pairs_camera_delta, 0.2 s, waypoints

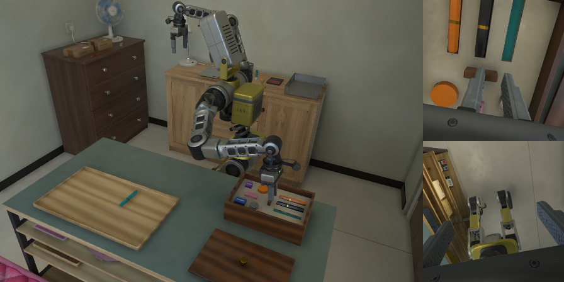R -176 -511 1820, -4 86 51, 44 -45 78, 110. L 230 203 1242, 8 89 45, -47 43 -77, 23. Base. Camera 1747, 4 -86 -51

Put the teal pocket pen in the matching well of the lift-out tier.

R: position x=+0 y=+0 z=+0 | L: position x=-53 y=-9 z=+4 rotation rx=+0.3 ry=+6.5 rz=+4.6 | base forward=+0 left=+0 turn_left=+0.0
